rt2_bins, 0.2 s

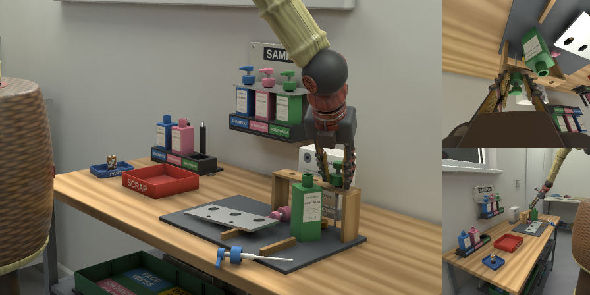R 730 -291 151, 42 37 -83, -65 76 1, 33. Base. Camera -69 -1326 517, 44 87 -23, 89 -45 1

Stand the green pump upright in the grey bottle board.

0 128 128 128 128 128 128 167 128 128 128
